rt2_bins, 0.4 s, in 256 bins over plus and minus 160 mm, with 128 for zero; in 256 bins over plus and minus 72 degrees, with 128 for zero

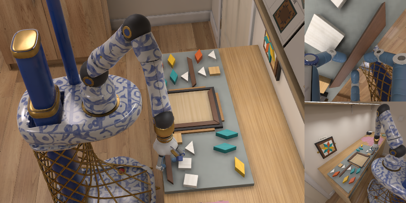R 308 -263 826, 0 0 -100, -100 -1 0, 38, tips 0 -27 133, 24 13 133, -23 13 132. Base. Camera 283 -1316 2230, 0 70 -71, 100 -6 -7

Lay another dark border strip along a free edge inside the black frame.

0 128 128 128 128 128 128 199 128 132 128 125 127 128 131 127 129 128 128 128
